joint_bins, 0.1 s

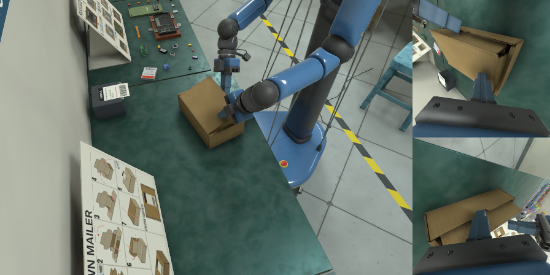R joints -26 -9 100 25 -57 9, 421 41 89, 34 56 -76, -26 83 50, 0. L joints 10 2 94 37 -87 -7, 501 155 118, 25 -56 -79, 4 82 -57, 0. Torso joints 790. Base. Camera 855 728 870, -27 -54 -80, -88 47 -2

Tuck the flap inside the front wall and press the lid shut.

126 124 134 126 126 131 0 128 127 125 128 131 126 0 128 128 128 128
